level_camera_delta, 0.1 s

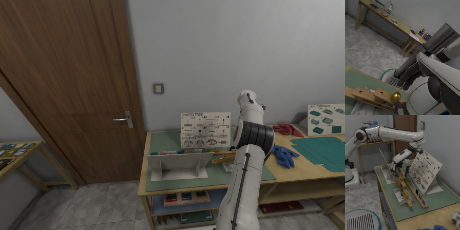R 461 547 516, 0 100 0, -10 0 -99, 42, tips 21 35 176, 34 98 178, 9 98 178, -14 57 93, -30 56 84. Base. Camera 775, 0 53 85, 100 0 0

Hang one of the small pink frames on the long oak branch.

R489494501500495500499t500500500i500500500m500500500r500500500l500500500
